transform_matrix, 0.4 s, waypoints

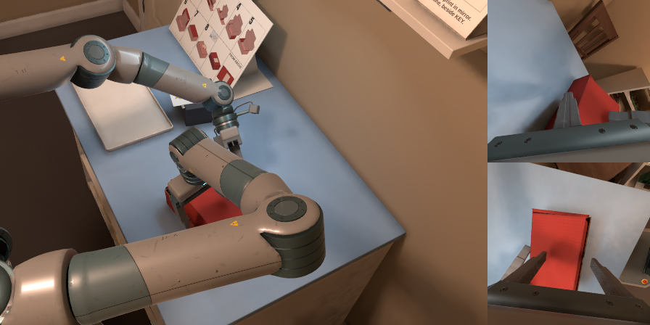R 553 -140 877, 18 -1 -98, -98 6 -18, 112. L 705 -134 820, -22 -79 -57, -47 -43 77, 0. Base. Camera 106 -643 1900, 47 42 -78, 74 -67 8
right matrix: -0.061 -0.983 0.175 0.553 -0.998 0.060 -0.009 -0.140 -0.001 -0.176 -0.984 0.877; gripper: 0.112
left matrix: 0.858 -0.467 -0.215 0.705 -0.434 -0.432 -0.791 -0.134 0.276 0.772 -0.573 0.820; gripper: 0.000
base: 0.000 0.000 0.000

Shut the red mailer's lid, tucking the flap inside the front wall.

right matrix: -0.054 -0.999 0.004 0.501 -0.999 0.054 -0.001 -0.137 0.001 -0.004 -1.000 0.893
left matrix: 0.858 -0.468 -0.214 0.726 -0.433 -0.432 -0.791 -0.070 0.278 0.771 -0.573 0.872
